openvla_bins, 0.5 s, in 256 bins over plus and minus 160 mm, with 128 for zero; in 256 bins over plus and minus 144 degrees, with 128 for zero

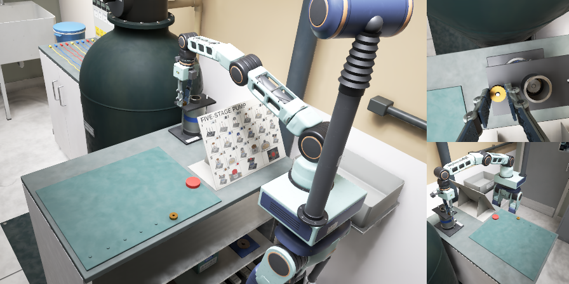R -134 -186 1691, -12 80 58, 69 -36 63, 29. Base. Camera 974, 8 -83 -55

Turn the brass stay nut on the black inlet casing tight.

128 129 128 122 170 159 43 128 128 128
